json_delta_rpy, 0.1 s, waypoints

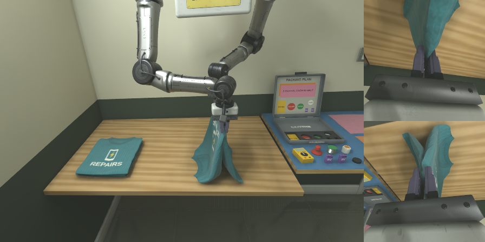R 284 25 1068, 0 0 -100, -1 -100 0, 7. L 50 28 1069, 0 0 -100, 0 -100 0, 7. Base. Camera 1034 -102 1497, -89 -5 -46, -2 100 -6

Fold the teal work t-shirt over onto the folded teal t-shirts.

{"right": {"position": {"x": 0.4, "y": -1.4, "z": 34.5}, "rotation": {"roll": -0.3, "pitch": -0.1, "yaw": 0.2}, "grip": 0.04}, "left": {"position": {"x": 0.2, "y": -2.8, "z": 33.9}, "rotation": {"roll": 0.2, "pitch": 0.2, "yaw": -0.4}, "grip": 0.05}}
